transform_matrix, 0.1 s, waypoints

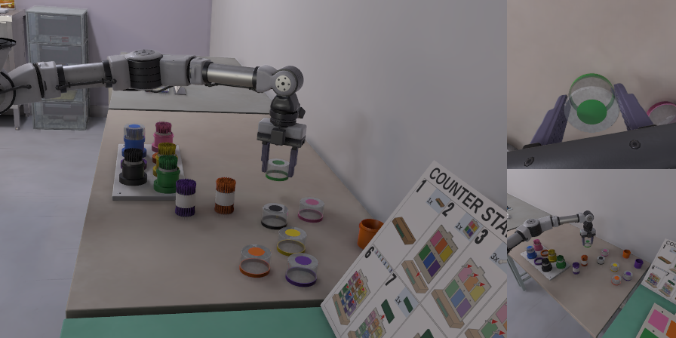R 890 -204 64, 0 0 -100, 77 -64 0, 57. Base. Camera 327 -1337 544, 37 86 -36, 93 -37 8
matrix: 0.641 0.768 -0.003 0.890 0.768 -0.641 -0.005 -0.204 -0.006 0.000 -1.000 0.064; gripper: 0.057
base: 0.000 0.000 0.000

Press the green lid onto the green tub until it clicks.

matrix: 0.638 0.770 0.000 0.836 0.770 -0.638 -0.006 -0.192 -0.005 0.004 -1.000 0.119; gripper: 0.055
